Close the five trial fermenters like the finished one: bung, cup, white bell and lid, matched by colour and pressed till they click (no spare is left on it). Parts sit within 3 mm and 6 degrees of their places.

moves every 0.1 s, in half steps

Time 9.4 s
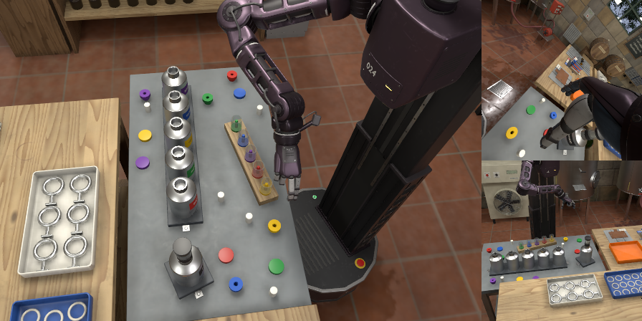C557 R537720382499600499510499401080t513489603i520589604m505590605r491534556l482533550e503662462

R491484515e492470510
hold
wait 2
R502500499
hold
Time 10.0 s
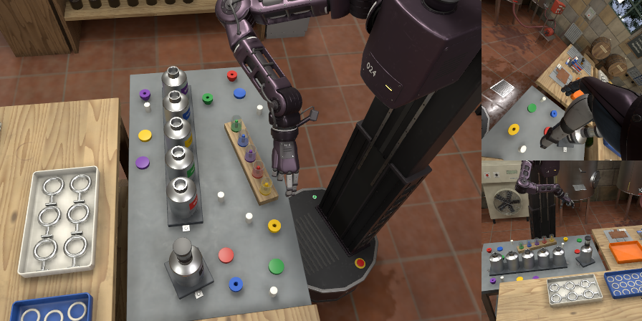C557 R536718383500600500511500401080t513489603i520589604m505590605r491534556l482533550e502658464

R502502499
R504508498e500508500
R504520498e500520500
R502530499e500530500
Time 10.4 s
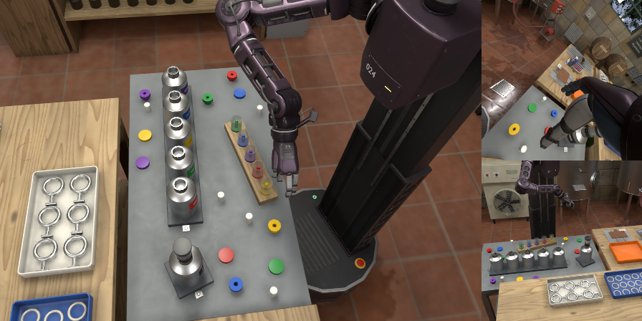C557 R536720384500600500511500401080t513489603i520589604m505590605r491534556l482533550e502660464

R502538499e500538500
R502546499e500544500
R502554499e502552499
R502552499e503552501
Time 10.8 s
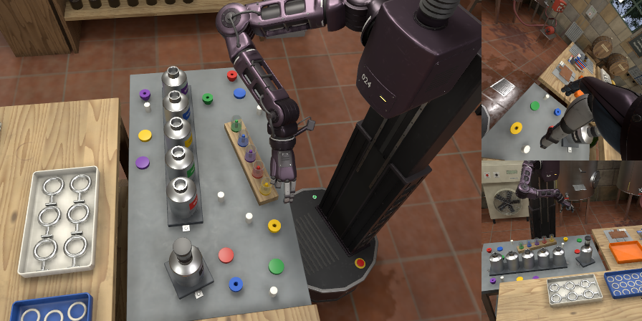C557 R536730384500600500511500401080t513489603i520589604m505590605r491534556l482533550e502669464

R504546498e500548500
R502546499e500546500
R501546497e500546500
R501546497e500546500
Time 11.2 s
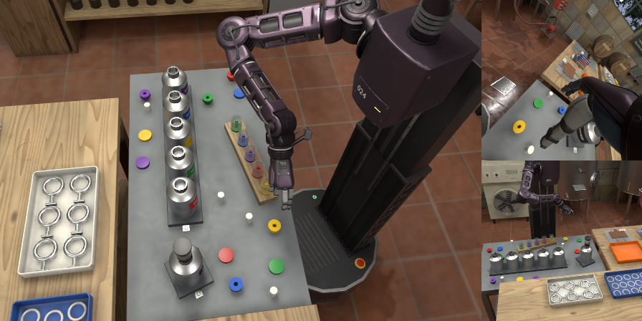C557 R536740384500600500511500401080t513489603i520589604m505590605r491534556l482533550e503679464

R504546498e500546500
R502546499e500548500
R502546499e501548502
R502544499e500544500
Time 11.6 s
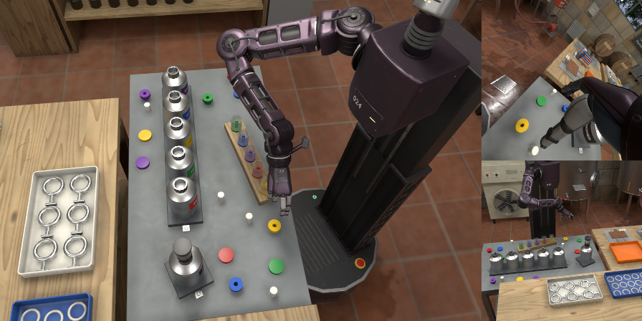C557 R536749384500600500511500401080t513489603i520589604m505590605r491534556l482533550e503689464

R502544499e500544500
R502544499e500544500
R502544499e500546500
R502546499e500548500
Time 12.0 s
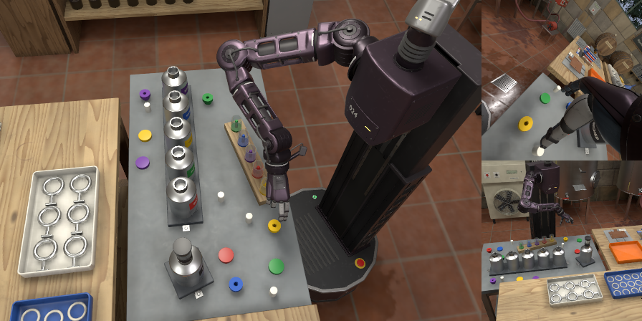C557 R536759384500600500511500401080t513489603i520589604m505590605r491534556l482533550e503698464

R502548499e500548500
R502548499e500548500
R502546499e500548500
R504546498e500548500
